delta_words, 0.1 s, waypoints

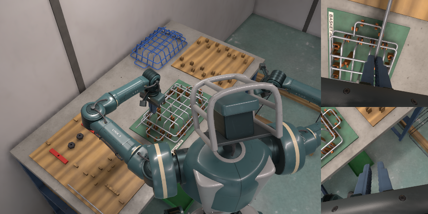R 402 1105 1006, -22 87 45, 90 0 43, 14. L -66 1131 933, 0 100 -1, -78 0 62, 5. Base. Camera 1290, -2 77 64, 100 3 0

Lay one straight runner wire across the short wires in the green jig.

R left 1 tipaway 0 L right 45 away 24 cw 1 close 4 B500500500
